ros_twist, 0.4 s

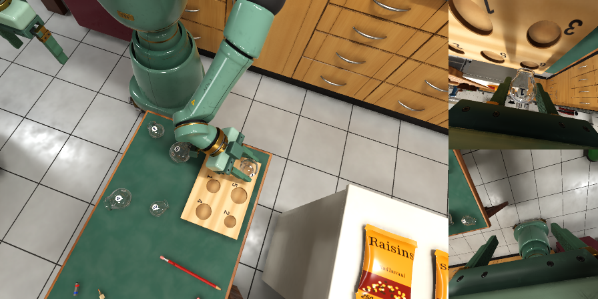R 475 7 226, 0 0 -100, 0 -100 0, 110. L 520 560 60, 3 77 -64, -100 3 -1, 49. Camera 721 530 690, -34 -8 -94, -34 94 4

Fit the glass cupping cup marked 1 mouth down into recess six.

right_twist: {linear: {x: 0.000, y: 0.000, z: 0.000}, angular: {x: 0.00, y: 0.00, z: 0.00}}
right_gripper: {position: 0.110}
left_twist: {linear: {x: -0.001, y: -0.001, z: -0.005}, angular: {x: 0.00, y: 0.01, z: -0.01}}
left_gripper: {position: 0.038}
